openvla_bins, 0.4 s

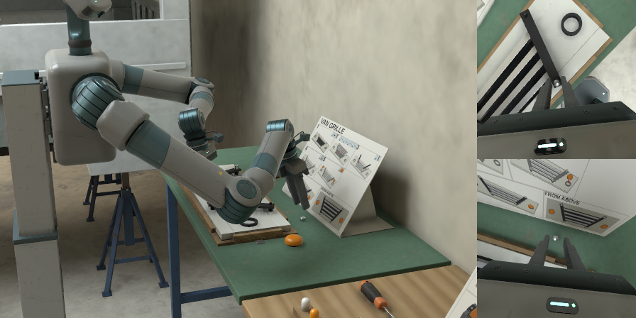R 198 138 2002, 29 85 44, 47 27 -84, 37. L -83 126 2027, 24 94 22, -38 30 -88, 25. Base. Camera 816, -1 -95 -32

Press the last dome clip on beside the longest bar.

133 154 141 128 130 129 74 128 128 128 128 128 128 49 128 128 128
